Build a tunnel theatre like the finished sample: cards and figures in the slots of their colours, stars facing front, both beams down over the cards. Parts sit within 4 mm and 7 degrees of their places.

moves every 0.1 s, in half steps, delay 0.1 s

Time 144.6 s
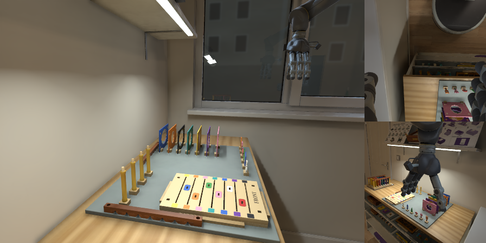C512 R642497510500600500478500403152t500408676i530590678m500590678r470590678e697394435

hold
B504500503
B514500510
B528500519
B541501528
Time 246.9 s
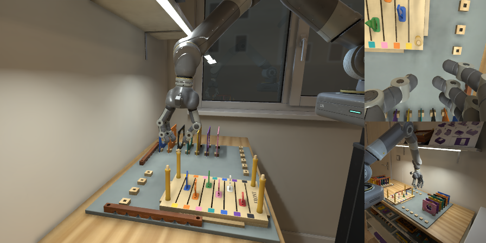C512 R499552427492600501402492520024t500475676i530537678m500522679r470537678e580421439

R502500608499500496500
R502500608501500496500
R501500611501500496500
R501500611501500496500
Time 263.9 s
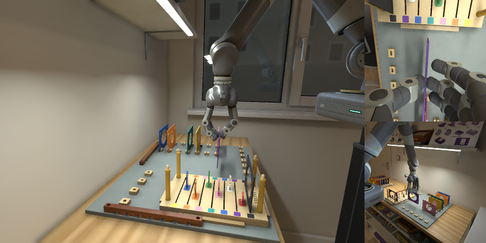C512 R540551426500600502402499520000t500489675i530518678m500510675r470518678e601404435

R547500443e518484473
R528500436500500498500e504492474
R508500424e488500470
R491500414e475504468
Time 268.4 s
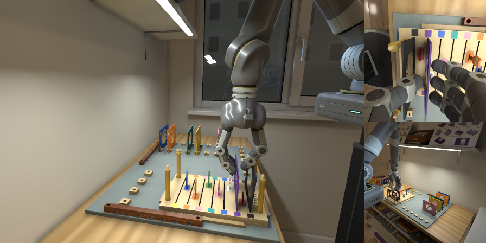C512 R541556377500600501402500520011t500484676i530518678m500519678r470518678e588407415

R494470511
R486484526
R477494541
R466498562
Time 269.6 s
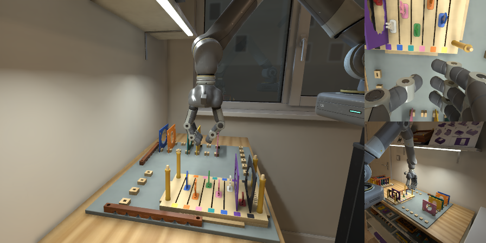C512 R517550419500600500402500520012t500483676i530518678m500518678r470518678e587414437

R447500593e485534546
R447500593
R449502593
R449500591
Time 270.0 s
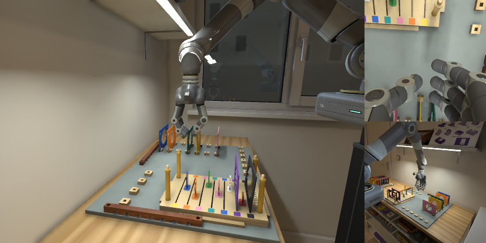C512 R506550440500600500402500520012t500483676i530518678m500518678r470518678e583422447

R450500589
R449500591
R449500593500500500500
R447500593
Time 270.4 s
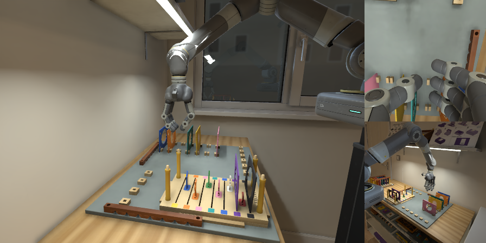C512 R495550460500600500402500520012t500483676i530518678m500518678r470518678e578432454

R449502591e475562529
R450500589e474566524
R452500586e471570518
R458500572
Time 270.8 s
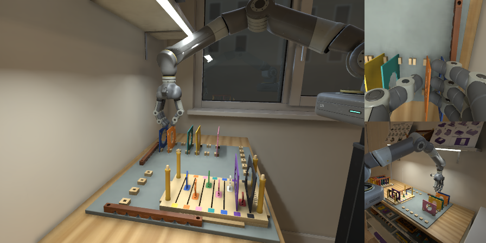C512 R484550480501600500402501520012t500483676i530518678m500518678r470518678e572447459

R469502554
R481504531
R489506517
R495506507
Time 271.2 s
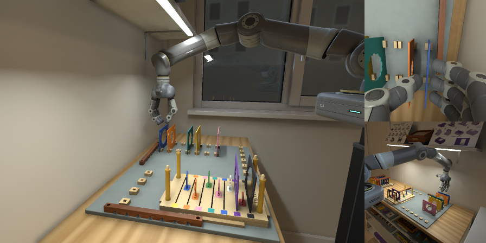C512 R478551490501600500402501520012t500483676i530518678m500518678r470518678e567457459

hold
hold
hold
R500516500
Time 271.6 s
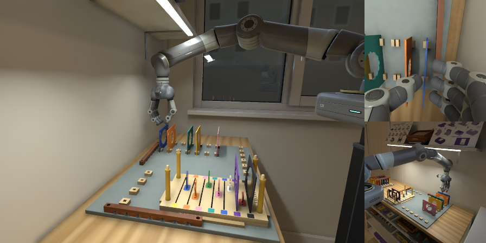C512 R477552491500600500402500520012t500483676i530518678m500518678r470518678e567457459

R502534500
R502542500
R500534500
R500518500
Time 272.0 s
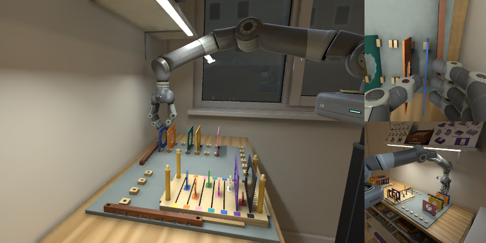C512 R478558491500600500402500520012t500483676i530518678m500518678r470518678e566461460

hold
R500500500
hold
Rt500506499m500490498
Rm500487495
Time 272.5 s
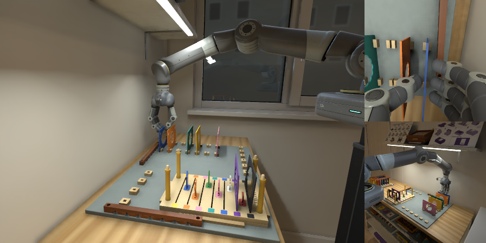C512 R478560491500600500402500520009t500484676i530518678m500517678r470518678e566461460

Rm500487495
Rt500503499m500487494
Rt500505498m500487494
Rt500507497
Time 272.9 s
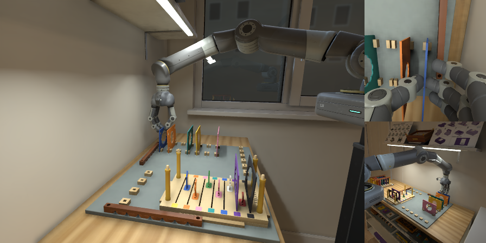C512 R478560491500600500402500520000t500487676i530518678m500508675r470518678e566461460

Rt500510496
Rt500512495
Rt500514495
Rt500514494
hold
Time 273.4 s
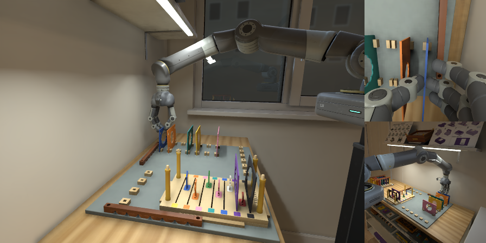C512 R478560491500600500402500520000t500489675i530518678m500510675r470518678e566461460

hold
R500480500
R500462498
R499456492
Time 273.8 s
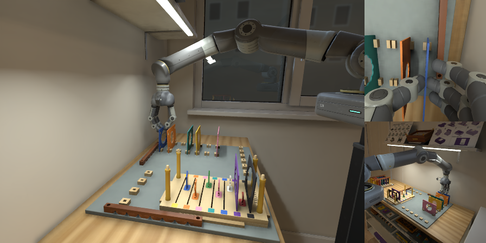C512 R477557491500600500402500520000t500489675i530518678m500510675r470518678e567459460

R499464484
R494478471
R489490454
R485498427
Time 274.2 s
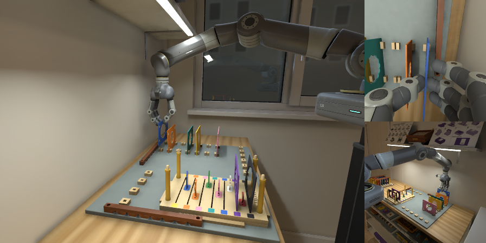C512 R477551486500600500402500520000t500489675i530518678m500510675r470518678e567454457

R482500408
R479498398e489480464
R479498400502500500500e487486464
R486500409
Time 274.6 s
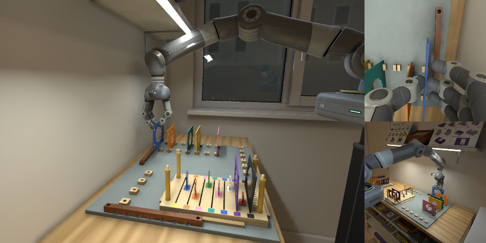C512 R472551466500600501402500520000t500489675i530518678m500510675r470518678e564450449

R494500420
R514498433
R535498443
R559498457
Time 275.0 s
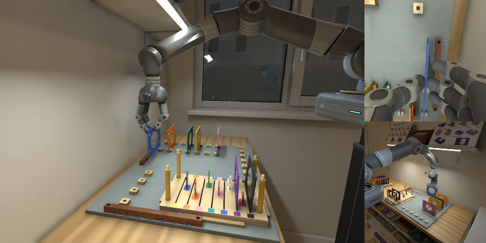C512 R473551449500600502402500520000t500489675i530518678m500510675r470518678e566443444

R577500463
R590500465e549432508
R599498465e554432502
R605498464500500498500e555434496
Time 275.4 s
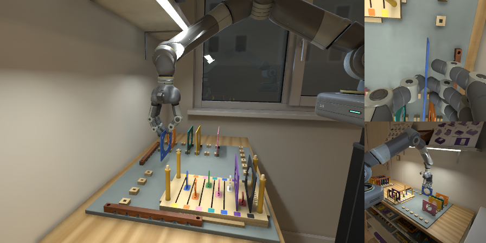C512 R491551441500600502402499520000t500489675i530518678m500510675r470518678e576427444

R605500462e552440490
R603500461500500498500e551444486
R603500461e551448482
R603500461500500498500e550452477
